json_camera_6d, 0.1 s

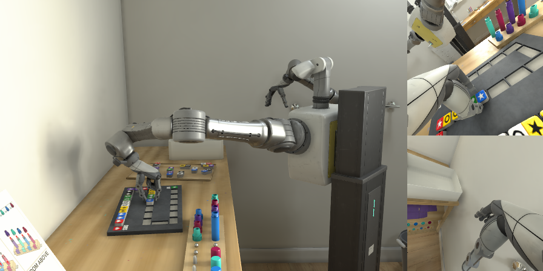R 408 -173 2200, 3 98 20, -72 -12 69, 104, tips 9 -10 133, 25 112 135, 7 113 135, -11 113 131. L -198 233 1455, 2 98 20, -100 3 -5, 11, tips 15 -31 134, 16 -68 135, 7 -48 68, -11 -47 60. Base. Camera 1349, -2 -98 -20
{"right": {"position": [0.408, -0.173, 2.200], "rotation": [-0.698, 0.161, -0.698, -0.716, -0.123, 0.688], "gripper": 0.104, "thumb": [0.009, -0.010, 0.133], "index": [0.025, 0.112, 0.135], "middle": [0.007, 0.113, 0.135], "ring": [-0.011, 0.113, 0.131]}, "left": {"position": [-0.198, 0.233, 1.455], "rotation": [0.059, 0.199, -0.978, -0.998, 0.028, -0.055], "gripper": 0.011, "thumb": [0.015, -0.031, 0.134], "index": [0.016, -0.068, 0.135], "middle": [0.007, -0.048, 0.068], "ring": [-0.011, -0.047, 0.060]}, "base": [0.000, 0.000, 0.000]}

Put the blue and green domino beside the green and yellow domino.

{"right": {"position": [0.408, -0.173, 2.200], "rotation": [-0.698, 0.161, -0.698, -0.715, -0.124, 0.688], "gripper": 0.104, "thumb": [0.009, -0.010, 0.133], "index": [0.025, 0.112, 0.135], "middle": [0.007, 0.113, 0.135], "ring": [-0.011, 0.113, 0.131]}, "left": {"position": [-0.198, 0.233, 1.455], "rotation": [0.059, 0.199, -0.978, -0.998, 0.027, -0.055], "gripper": 0.010, "thumb": [0.015, -0.030, 0.134], "index": [0.016, -0.069, 0.135], "middle": [0.007, -0.048, 0.067], "ring": [-0.011, -0.047, 0.060]}, "base": [0.000, 0.000, 0.001]}
